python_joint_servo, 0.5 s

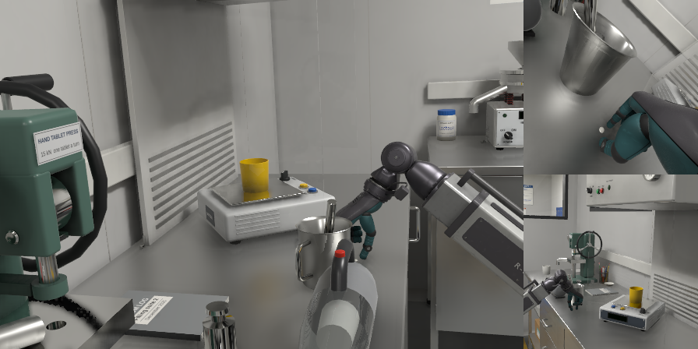R joints 63 127 49 17 -96 -25, 333 -419 864, -5 2 -100, 85 -53 -5, 5, tips 15 30 123, 15 65 123, 6 36 87, -9 32 78, -18 32 70. Torso joints 254. Camera 1062 494 1315, -48 -85 -22, -86 50 -6
arm.servo_j([1.101, 2.211, 0.049, 0.291, -1.682, -0.433])
arm.gripper.move(0.005)
arm.move_thumb(0.015, 0.030, 0.123)
arm.move_index(0.015, 0.065, 0.123)
arm.move_middle(0.006, 0.036, 0.087)
arm.move_ring(-0.009, 0.032, 0.078)
arm.move_little(-0.018, 0.032, 0.070)
torso.move(0.254)

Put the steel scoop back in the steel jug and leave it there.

arm.servo_j([1.101, 2.204, 0.046, 0.289, -1.676, -0.435])
arm.move_thumb(0.015, 0.031, 0.122)
arm.move_index(0.015, 0.066, 0.122)
arm.move_middle(0.007, 0.036, 0.086)
arm.move_ring(-0.009, 0.031, 0.077)
arm.move_little(-0.018, 0.033, 0.071)
